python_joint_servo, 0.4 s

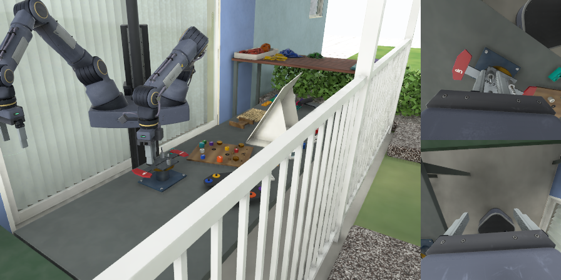R joints 20 32 -6 86 -18 56 29, 480 -422 159, 0 0 -100, -69 -73 0, 103. L joints -6 64 21 70 -44 62 -69, 570 34 91, 0 0 -100, -93 37 0, 23. Torso joints 536. Base. Camera 1619 34 597, -90 18 -39, 20 98 0
right.servo_j([0.344, 0.556, -0.097, 1.494, -0.320, 0.971, 0.500])
right.gripper.move(0.103)
left.servo_j([-0.104, 1.123, 0.366, 1.215, -0.767, 1.088, -1.206])
left.gripper.move(0.023)
torso.move(0.536)
base.move(0.000, 0.000, 0.000)

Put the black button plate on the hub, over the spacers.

left.servo_j([-0.107, 1.113, 0.369, 1.217, -0.763, 1.096, -1.206])
